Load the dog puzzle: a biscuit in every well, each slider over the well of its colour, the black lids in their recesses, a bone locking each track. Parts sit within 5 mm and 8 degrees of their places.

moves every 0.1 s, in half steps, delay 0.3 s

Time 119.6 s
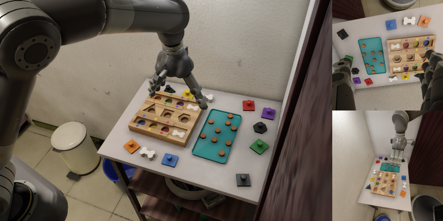C546 R495650415500600500418500557152t500408676i530590678m500590678r470590678e442541342

hold
Ri500503499r500503499
Ri500513494r500513494
Ri500520490r500520490
Ri500528482r500528482
Ri500522485r500522485
Ri500515489r500515489
Ri500508494r500508494
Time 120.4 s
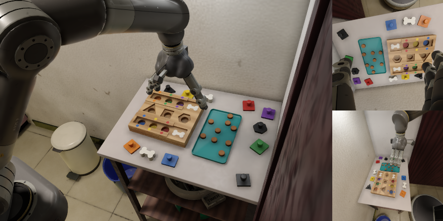C546 R495650415500600500418500557152t500407676i530613666m500590678r470613666e442541342

hold
Rt500501500m500499500
R491502500t500509500m500491500
R477504499t500512500m500488500
R452506499t500511500m500489500
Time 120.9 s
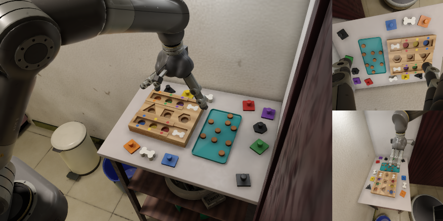C546 R495650415500600500418500557152t500407676i530624658m500590678r470624658e442541342

R424508498t500509499m500490499
R406512499t500508499m500489499
R399514498t500507500m500489500
R399514498t500507500m500488500
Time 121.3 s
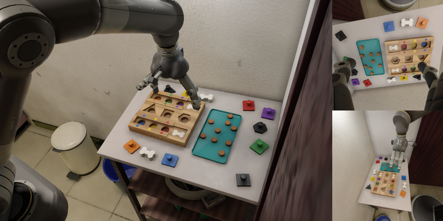C546 R485651415500600500418500557133t500420676i530624658m500576679r470624658e437538341

R397514499t500507500m500488500
R399514498t500508500m500488500
R399514498t500508500m500488500
R399514498t500508500m500488500
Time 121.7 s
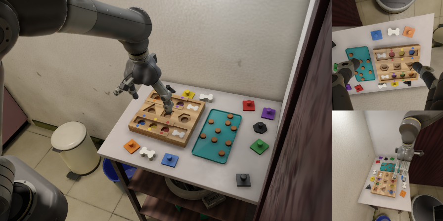C546 R462655415501600500418501558110t500428676i530624658m500562678r470624658e425531340

R399514498t500509500m500488500
R399514498t500509500m500488500
R399514498t500510500m500488500
R402514499t500510500m500488500
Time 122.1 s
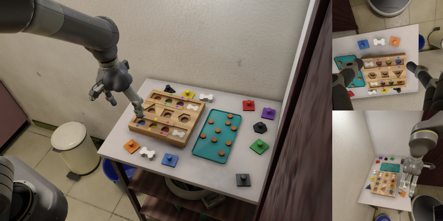C546 R442657414501600500418501557091t500435676i530624658m500549678r470624658e415527341

R406514499t500510500m500488500
R424512498t500511500m500490500
R449508498t500511500m500495500
R475504500t500512500m500496500
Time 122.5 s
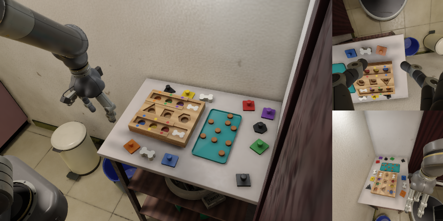C546 R419661414501600500418501557067t500446676i530624658m500536678r470624658e406525341

R491500500t500512500m500498500
R500500500t500513499
Rt500504499i500501499m500495499r500501499
Rt500512497i500498501m500481494r500498501
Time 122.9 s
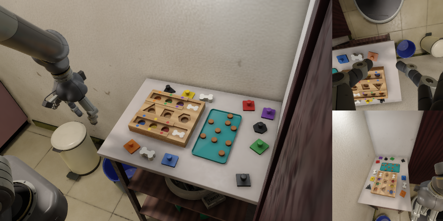C546 R410662414501600500418500557047t500458676i530624658m500528678r470624658e404525342

Rt500502500i500501499m500499500r500501499
Rt500511497i500499500m500489496r500499500 B500500499
Rt500500501i500505496m500507502r500505496 B500500493
Rt500501501m500508502 B500500482
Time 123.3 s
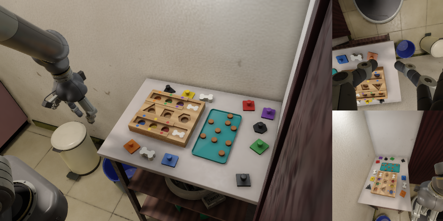C546 R410662414500600500418500557026t500468675i530621660m500518676r470621660e405525342

Ri500503497r500503497 B500500469
Rt500499501i500505496r500505496 B500500458
R502500499 B500500448
R502500499 B500500440
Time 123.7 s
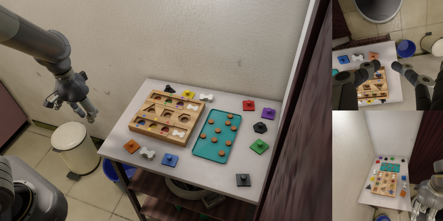C546 R415662412500600500421500562030t500471676i530622660m500525678r470622660e406525341

Rm500501500 B500500434
R502500499i500502498r500502498 B500500429
B500500426
B500500425
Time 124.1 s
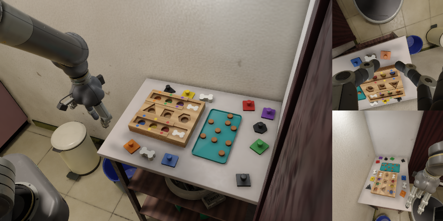C546 R433662404500600500434500575033t500471676i530624658m500527678r470624658e411525335

B500500427
B500500430
Ri500503497r500503497 B500500435
B500500442
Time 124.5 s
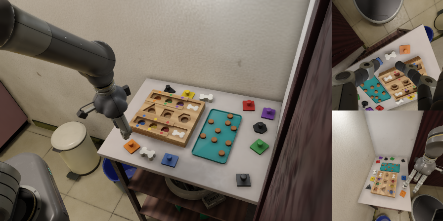C546 R453662388500600500453500588033t500470676i530623659m500527678r470623659e416525326

B500500450
B500500461
B500500472
R498498501 B500500483
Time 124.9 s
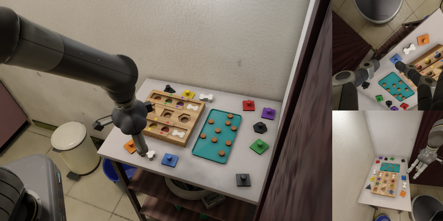C546 R465662375500600500468500595033t500470676i530623659m500527678r470623659e418525319

R497498504 B502500495
R499500503 B511500505
B526500512
B540501518
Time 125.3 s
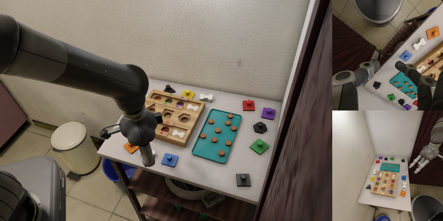C546 R469662368500600500475500597033t500470676i530622659m500527678r470622659e418525317

B549501523
R501500502 B553501523
B552501523
B546501521
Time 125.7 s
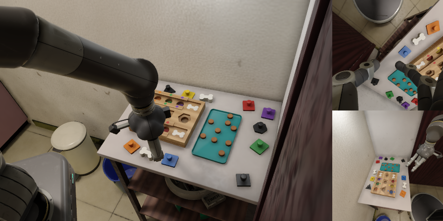C546 R479662376500600500471500596033t500470676i530622659m500527678r470622659e434525323

B535501515
B519500508
R495498496
hold
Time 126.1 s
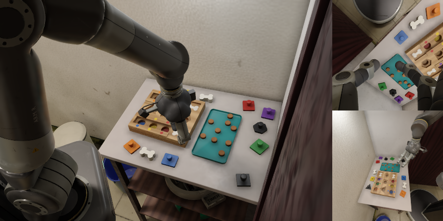C546 R497662390500600500464500593033t500470676i530622659m500527678r470622659e452525333

hold
hold
R508512507500502500500
R515522515500506500500
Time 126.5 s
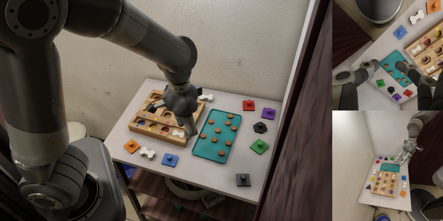C546 R497662390500600500464500593034t500470676i530622659m500527678r470622659e453525333

R528542530500512500500
R539560542500516500500
R545568549500516500500
R547570549502518499500
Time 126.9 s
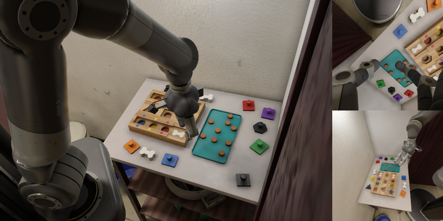C546 R500666392500600500468500595034t500470676i530622659m500527678r470622659e463529335

R547572549502518499500
R547574549501518497500
R547574549501518497500
R547572549502518499500
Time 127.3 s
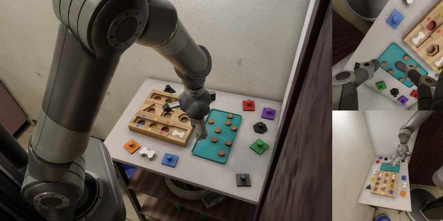C546 R510681403499600500481500598034t500470676i530622659m500527678r470622659e483541345

R543572545502518499500
R540568540501516497500
R527552529503510496500
R513532516
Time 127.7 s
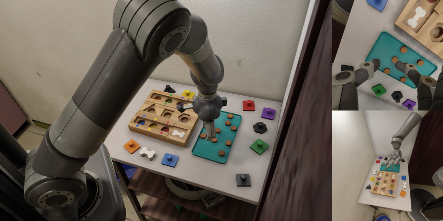C546 R522700415499600499497501600034t500470676i530622659m500527678r470622659e495556357

R505514504502502499500
hold
hold
hold
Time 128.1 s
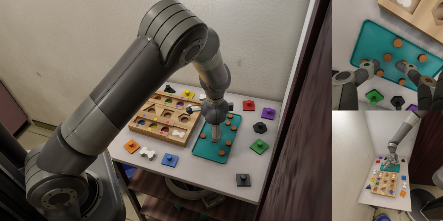C546 R525708419499600500501500600034t500470676i530622659m500527678r470622659e499563363

R503512501
R503524501
R500530500
R500528500
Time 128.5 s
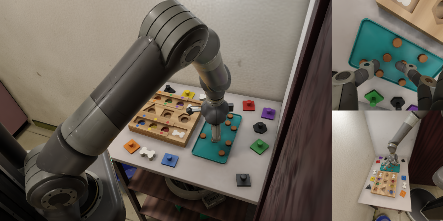C546 R526709419500600500502500600034t500470676i530622659m500527678r470622659e499563363

R500522500
R500514500
hold
hold
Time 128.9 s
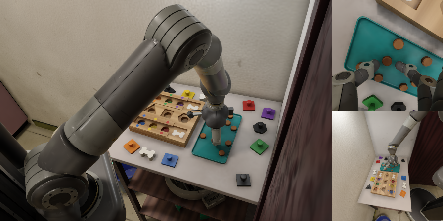C546 R526715419499600500502500600034t500470676i530622659m500527678r470622659e501567365

hold
R500504500496500500500t500508500i500502498m500492500r500502498
R501506502493500499500t500502499m500497499
Rt500505499i500500499m500493498r500500499
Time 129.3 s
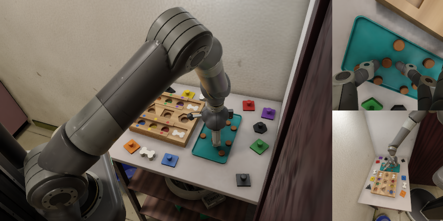C546 R526716419500600500502500600034t500470676i530622659m500527678r470622659e501568366

Rt500507498i500496503m500489497r500496503
Rt500508498i500493506m500489497r500493506
R500496500i500493505r500493505
R498484501t500507498i500495504r500495504
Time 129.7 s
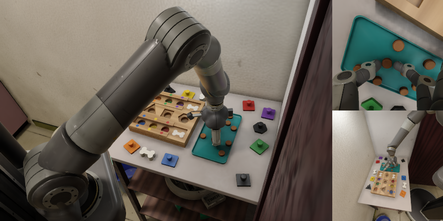C546 R526717419500600497502503600020t500476675i530616664m500519676r470616664e501569368

R495468503i500496503m500492498r500496503
R485444510500496500500i500494504r500494504
R469428522500492500500i500497502r500497502
R441442539500488500500
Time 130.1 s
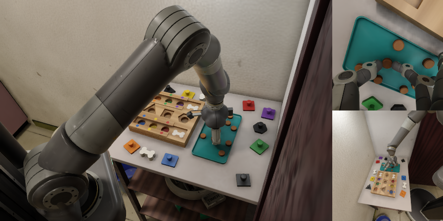C546 R525713420500600497502503600019t500477675i530611668m500519676r470611668e500566367

R421466552500484500500i500499501m500491497r500499501
R412484559501482502500
R411494562501482502500e474500537
R410498560500482500500i500501499r500501499e475504541
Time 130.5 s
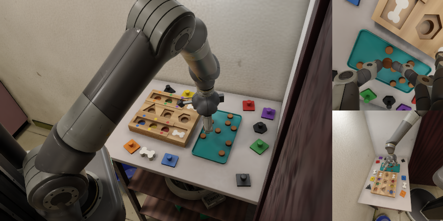C546 R511701429501600498491502600018t500477675i530607671m500519677r470607671e492558368

R408500561500482500500
R408500561501482502500
R410498560503480501500i500497501m500490497r500497501
R410498560503480501500i500495503r500495503
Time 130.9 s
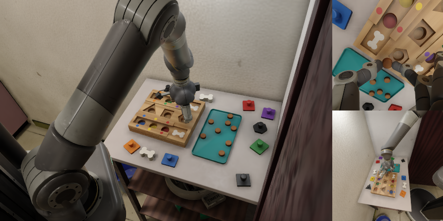C546 R490700443500600498477502597018t500477675i530607671m500519677r470607671e485558377

R411498562503482501500
R416502559503484501500i500494503r500494503
R425508550503484501500i500497502r500497502
R447514533501488502500
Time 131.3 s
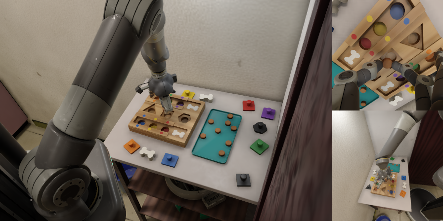C546 R470700457500600499463501593018t500477675i530603673m500519677r470603673e477560387

R474516519501494502500i500498501r500498501
R490510507i500500499r500500499
R498502501
Ri500499500r500499500
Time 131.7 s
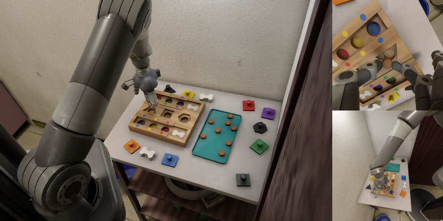C546 R460703464500600500456500590018t500477675i530600674m500519677r470600674e473564395

Ri500496502r500496502
hold
R502504499
R499508498
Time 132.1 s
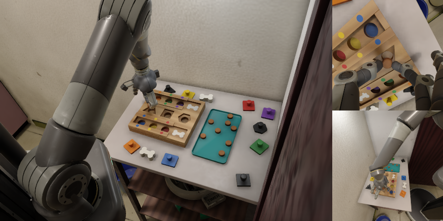C546 R460703464499600500456500590018t500477675i530598675m500519677r470598675e473564395

R499512498
R500516500
R500516500
R500514500
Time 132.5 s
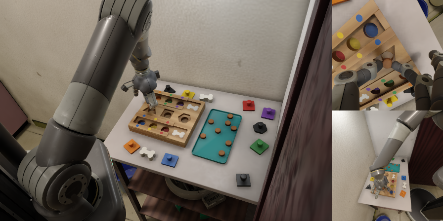C546 R460705464499600500456500590018t500477675i530596676m500519677r470596676e473565395

R500508500
hold
hold
R499502498t500505499i500499500m500492497r500499500
